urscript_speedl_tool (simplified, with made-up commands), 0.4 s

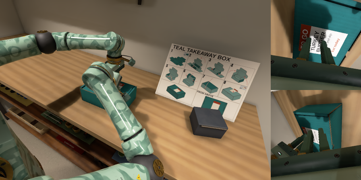R -57 389 495, 18 75 63, -33 65 -68, 14. L -78 419 609, 0 100 0, -44 0 -90, 24. Base. Camera 523, 4 60 80, 100 -6 0

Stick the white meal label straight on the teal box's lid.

right: speedl(in_tool([0.212, -0.076, -0.026, -0.68, -0.09, 0.09]), a=5)
right: rq_move(222)
left: speedl(in_tool([0.001, 0.018, 0.037, 0.00, 0.00, 0.00]), a=5)
left: rq_move(199)
set_base([0.000, 0.000, 0.000])
